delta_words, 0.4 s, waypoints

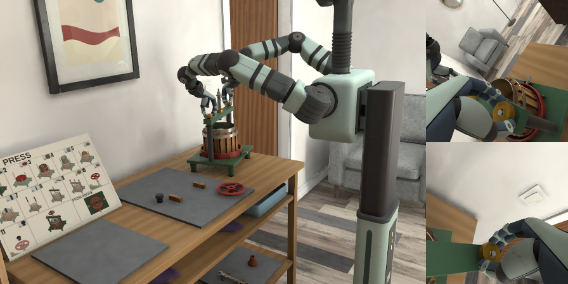R 54 372 1802, 0 100 0, -45 0 89, 26, tips 14 21 104, 20 59 105, 5 61 105, -9 36 47. L -35 372 1584, 0 100 0, -74 0 -67, 28, tips 13 -19 104, 20 -58 105, 5 -61 105, -9 -36 47. Base. Camera 643, -1 30 95, 100 5 0

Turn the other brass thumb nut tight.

R right 2 down 1 near 1 tipaway 0 open 3t500499500i500501500m500502499r500499501 L left 1 near 1 ccw 2 open 3t500501500i500497501m500498500r500500500 B500500500
